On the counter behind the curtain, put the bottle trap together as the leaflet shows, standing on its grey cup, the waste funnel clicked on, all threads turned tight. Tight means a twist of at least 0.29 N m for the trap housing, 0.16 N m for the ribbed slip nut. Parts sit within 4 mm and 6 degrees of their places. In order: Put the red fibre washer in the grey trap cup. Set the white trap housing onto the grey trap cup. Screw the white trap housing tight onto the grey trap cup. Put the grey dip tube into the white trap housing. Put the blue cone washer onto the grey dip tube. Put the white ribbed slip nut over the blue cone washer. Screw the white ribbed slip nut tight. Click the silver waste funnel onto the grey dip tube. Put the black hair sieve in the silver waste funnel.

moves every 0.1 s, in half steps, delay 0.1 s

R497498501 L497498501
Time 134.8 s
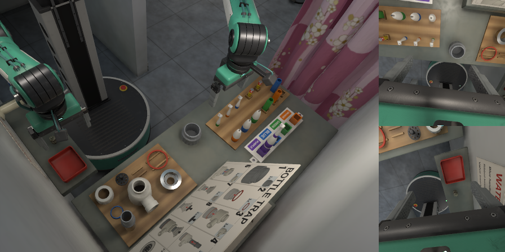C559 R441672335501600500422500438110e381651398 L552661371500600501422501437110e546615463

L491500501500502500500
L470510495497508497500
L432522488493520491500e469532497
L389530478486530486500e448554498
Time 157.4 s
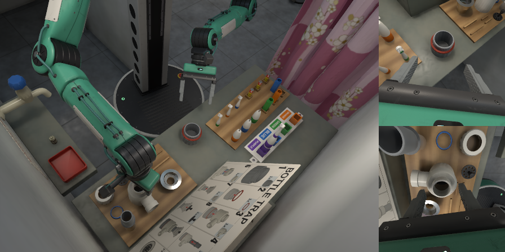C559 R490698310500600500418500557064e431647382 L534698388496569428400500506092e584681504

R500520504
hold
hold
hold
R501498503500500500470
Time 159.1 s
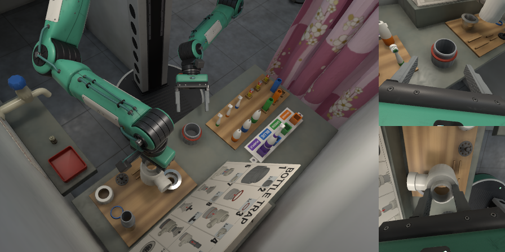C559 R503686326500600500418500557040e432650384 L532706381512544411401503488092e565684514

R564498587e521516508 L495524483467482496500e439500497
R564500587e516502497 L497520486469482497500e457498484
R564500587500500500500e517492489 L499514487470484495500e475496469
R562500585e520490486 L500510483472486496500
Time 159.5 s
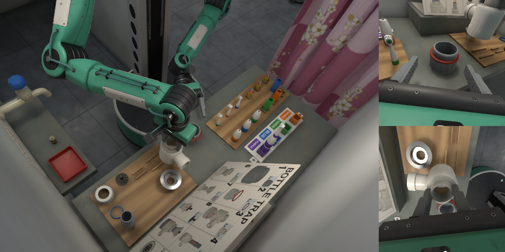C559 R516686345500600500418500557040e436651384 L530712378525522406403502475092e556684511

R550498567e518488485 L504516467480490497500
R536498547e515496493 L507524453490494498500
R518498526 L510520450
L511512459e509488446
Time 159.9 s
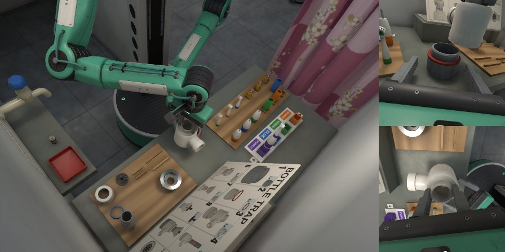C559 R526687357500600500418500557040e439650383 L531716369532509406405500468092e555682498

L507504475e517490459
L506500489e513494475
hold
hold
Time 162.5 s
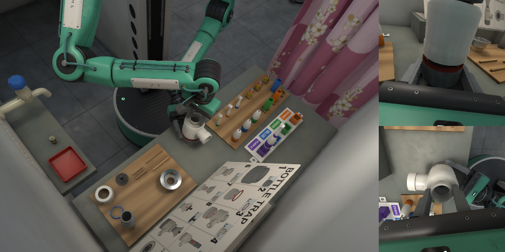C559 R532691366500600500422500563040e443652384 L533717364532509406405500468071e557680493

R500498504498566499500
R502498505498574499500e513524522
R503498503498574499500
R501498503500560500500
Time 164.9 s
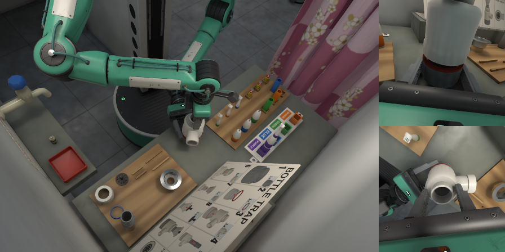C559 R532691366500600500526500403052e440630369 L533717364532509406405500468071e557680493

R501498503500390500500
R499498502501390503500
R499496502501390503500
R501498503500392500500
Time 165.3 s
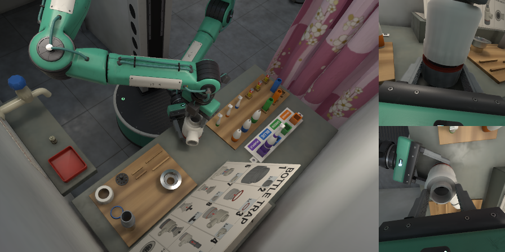C559 R532691366500600501588501453052e440625366 L533717364532509406405500468071e557680492

R501498503500394500500
R501498503500412500500
R501498503502440501482
R501498503500490500500
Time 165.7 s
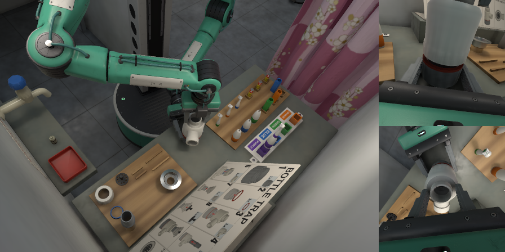C559 R532691366500600500598500521051e441621365 L533717364532509406405500468071e557680493

R501498503498536499500
R501498503498574499500e500510504
R501498503498598499493
R501498503498608499504
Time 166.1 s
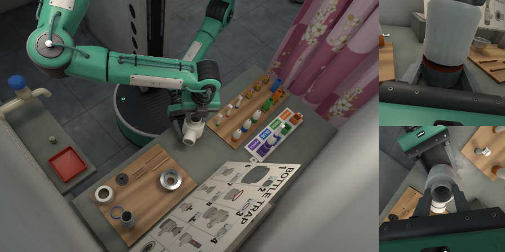C559 R532691366500600501599500488041e441623366 L533717364532509406405500468071e557680492

R501498503498608499500
R501498503499608497500
R501498503499610497500e498522510
R503498503498610499500
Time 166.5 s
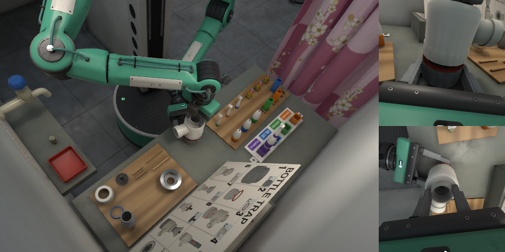C559 R532691366500600501568501426041e440628368 L533717364532509406405500468071e557680492

R503498503496610499500
R501498503496610499500
R501498503497608497500
R501498503496610499500
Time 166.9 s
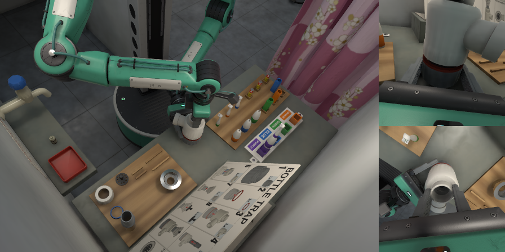C559 R532691366500600501482501402041e440635371 L533717364532508406405500468071e557680492

R501498503496610499500e503526516
R502498501498608499500
R502498501498610499500
R501498503496610499500
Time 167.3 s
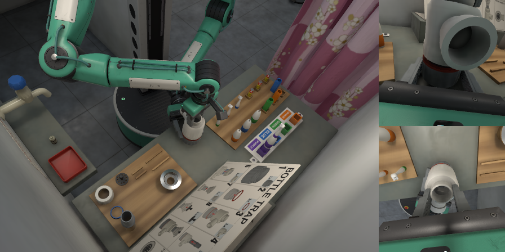C559 R532691366500600501416500445041e440641376 L533717364532509406405500468071e557680492

R501498503496608499500e505530521
R501498503498608499500
R501498503498610499500
R501498503498610499500
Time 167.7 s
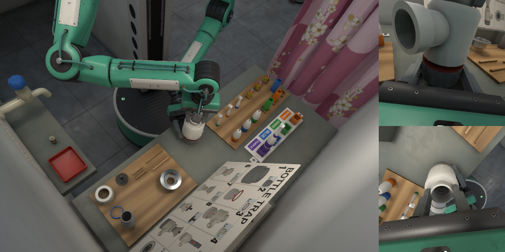C559 R532692366500600500403500523041e442649381 L533717364532509406405500468071e557680492

R501498503498610499500e514532526
R501498503498610499500
R501498503498606499500
R500498504498586499500
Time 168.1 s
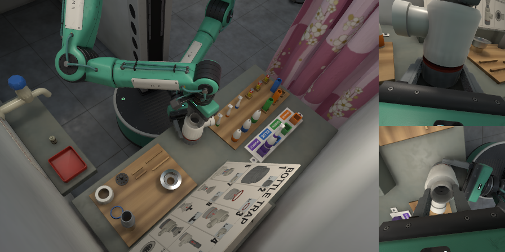C559 R532692366500600500451500587041e445656388 L533717364532509406405500468071e557680492

R500498504498562499500
R501498503498534499500
hold
hold
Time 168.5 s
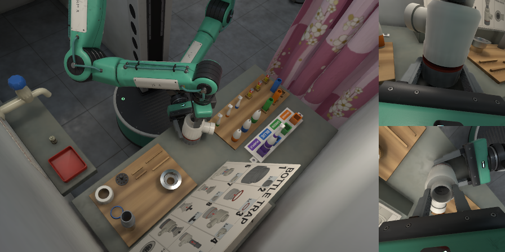C559 R532692366499600500487500599041e446660391 L533717364532508406405500468071e557680492

R501496503500476500511e495486485
R501496503500450500500
R501498503500422500500
R501498503500402500500
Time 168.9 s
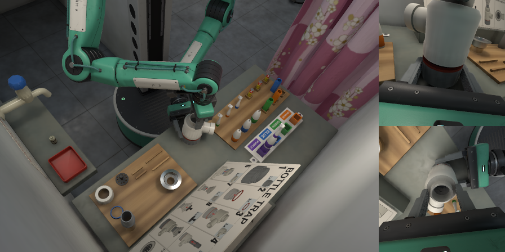C559 R532692366499600500464500593052e445656387 L533717364532509406405501468071e557680492

R499498502500392500500
R499498502502392501500e485458465
R501498503502390501500
R499498502502392501500
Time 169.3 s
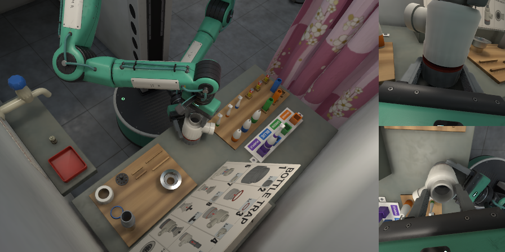C559 R532692366500600500408500539052e442648380 L533717364532509406405501468071e557680492

R501498503502392501500
R499498502502390501500
R501498503500390500500
R501496503500390500500
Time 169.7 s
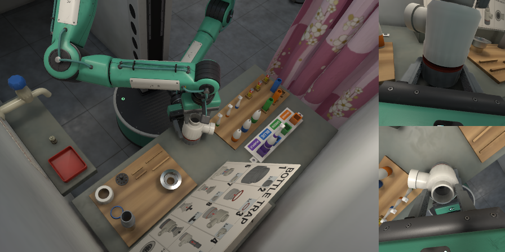C559 R532692366500600500408500460052e440641375 L533717364532509406405501468071e557680492

R501496503502392501500e500464477
R501498503501390503500
R500498500499390502500
R499498502502390501500
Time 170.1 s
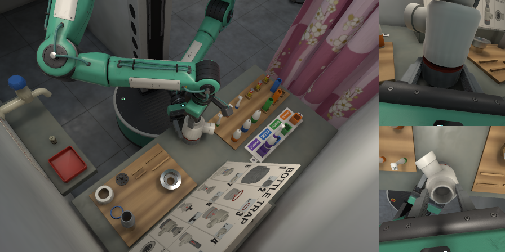C559 R532692366500600500466500406052e440634371 L533717364532509406405501468071e557680492

R499498502502390501500
R501498503500390500500
R501496503500390500500
R500496504501390503500
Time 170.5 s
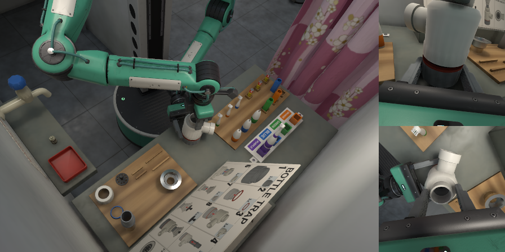C559 R532692366501600500545500411052e440629368 L533717364532509406405501468071e557680492

R499498502501390503500
R501498503500390500500
R499498502500390500500e505472487
R501498503502394501500
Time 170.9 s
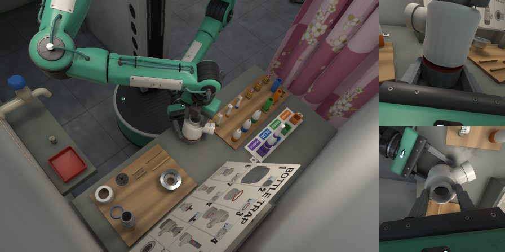C559 R532692366500600500596500472052e440623366 L533717364532509406405501468071e557680492

R501498503502414501500
R501498503500440500482
R499496502500488500500
R501498503500534500500
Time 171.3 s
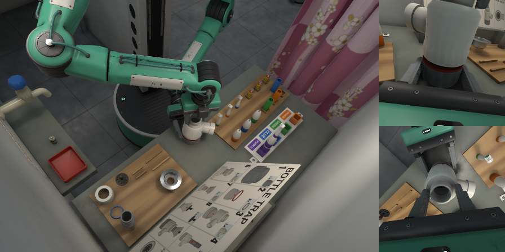C559 R532692366500600501597500525041e441621364 L533717364532509406405500468071e557680492

R500498504498574499500
R500498504498598499500
R501498503498608499500e499520508
R501498503498610499504
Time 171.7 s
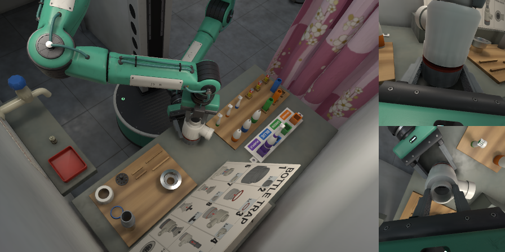C559 R532692366500600501595500468041e440625366 L533717364532508406405500468071e557680492

R501498503498610499500
R501498503499610497500
R501498503497610497500
R503498503496610499500e500522511
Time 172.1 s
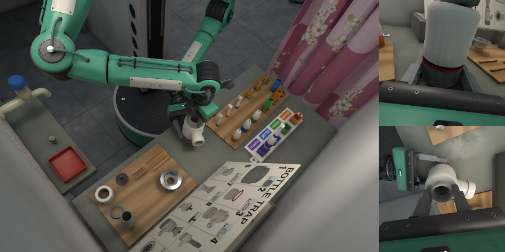C559 R532692366500600501542501409041e440630369 L533717364532508406405500468071e557680492

R503498503498610499500
R504498501498608499500
R501498503496610499500
R501498503496610499500
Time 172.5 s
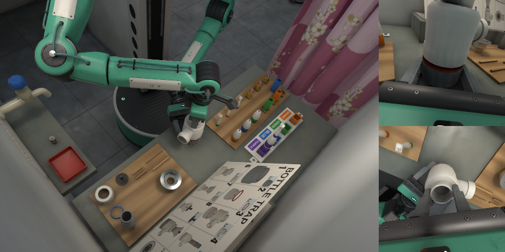C559 R532692366500600501463501407041e440636372 L533717364532509406405500468071e557681492

R501498503496610499500
R502498501496610499500e504528518
R502498501496610499500
R501498503498610499500
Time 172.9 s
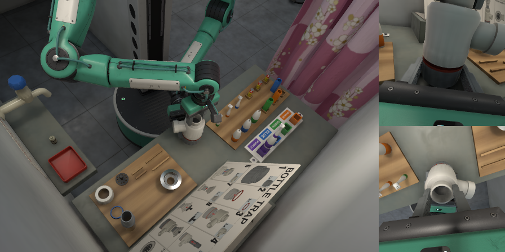C559 R532692366500600500407500464041e440643376 L533717364532509406405500468071e557680492

R501498503498610499500
R501498503498608499500e511530523
R501498503498610499500
R501498503498610499500
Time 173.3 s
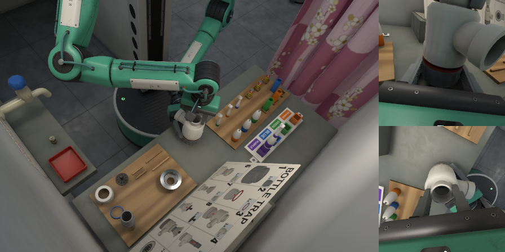C559 R532692366500600500409500543041e442650382 L533717364532509406405500468071e557680492

R501498503498610499500
R501498503498604499500e515534529
R501498503498586499500
R501498503498560499511
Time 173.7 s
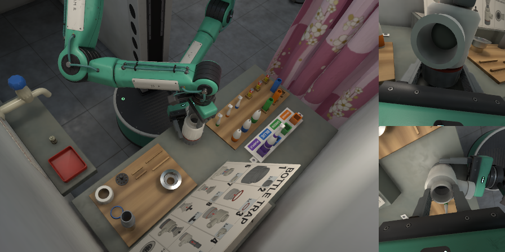C559 R532692366500600500466500594041e445658389 L533717364532509406405500468071e557681492

R500498504500512500500
R501498503500464500500
R501498503500424500500e488468470
R499496502500402500500
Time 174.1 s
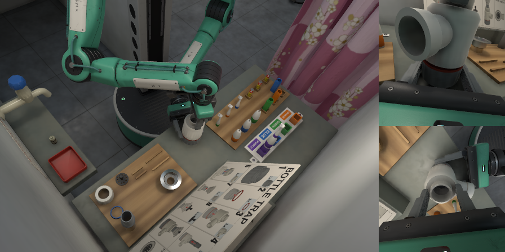C559 R532692366500600500464500593052e444656387 L533717364532509406405501468071e557680492

R499498502500392500500
R501498503502390501500
R501498503502390501500
R501498503502390501500
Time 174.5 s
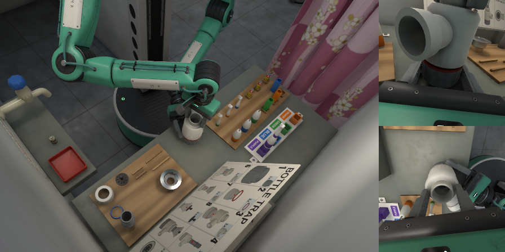C559 R532692366500600500408500539052e442648380 L533717364532509406405501468071e557680492

R499498502502392501500e493462472
R499498502500392500500
R501498503500390500500
R501498503502390501500
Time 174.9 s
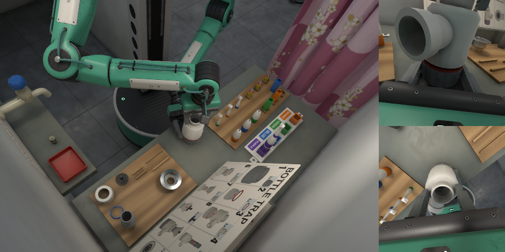C559 R532692366500600500408500460052e440641375 L533717364532509406405501468071e557680492

R501496503501392503500
R499498502501390503500
R499498502502390501500
R499498502500390500500e501466481
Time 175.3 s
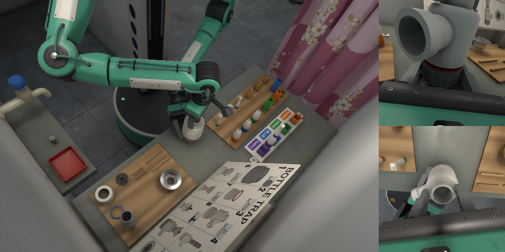C559 R532692366500600500466500406052e440634371 L533717364532509406405501468071e557680492

R501498503500392500500
R501496503502392501500
R501498503502390501500
R499498502500390500500
